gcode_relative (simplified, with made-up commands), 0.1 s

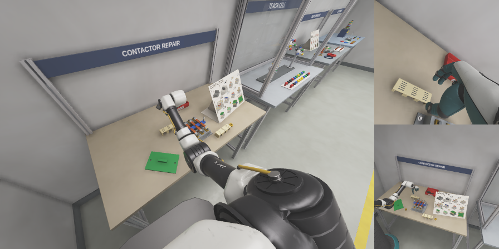R 648 -270 150, 0 0 -100, 100 1 0, 50, tips 15 14 124, 24 79 126, 6 79 125, -10 40 66, -21 39 60. Base. Head -32 46. Camera 62 -46 709, 59 -36 -72, -52 -85 0

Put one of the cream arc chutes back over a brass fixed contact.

G91 G1 X4.1 Y4.7 Z-7.9 A0.1 B-0.2 C1.0 S50.1
